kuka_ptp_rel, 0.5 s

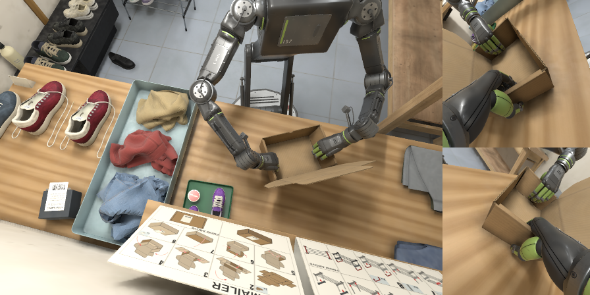R joints 63 34 -77 69 108 -67 -78, 503 -133 17, 1 2 -100, -18 98 2, 4, tips 15 42 123, 21 61 124, 4 61 125, -12 62 121, -27 62 109. L joints 32 29 -34 97 64 -81 -41, 453 120 28, -1 5 -100, -22 97 5, 24, tips 15 -30 123, 21 -68 125, 4 -70 125, -12 -71 121, -28 -66 109. Torso joints 433. Base. Camera 803 -332 1078, -34 1 -94, 6 100 -1

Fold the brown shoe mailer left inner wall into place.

R: GRIP(0.0)
L: PTP_REL {A1 0.53, A2 0.18, A3 -0.60, A4 -0.16, A5 -0.53, A6 -0.90, A7 0.30}
L: GRIP(2.2)
L: SET_thumb({thumb_x 0.2, thumb_y -2.8, thumb_z -2.0})
L: SET_index({index_x -0.2, index_y 3.2, index_z -2.1})
L: SET_middle({middle_x 0.8, middle_y 1.5, middle_z -0.2})
L: SET_ring({ring_x 0.0, ring_y 3.8, ring_z 0.1})
L: SET_little({little_x -0.1, little_y 1.2, little_z 0.0})
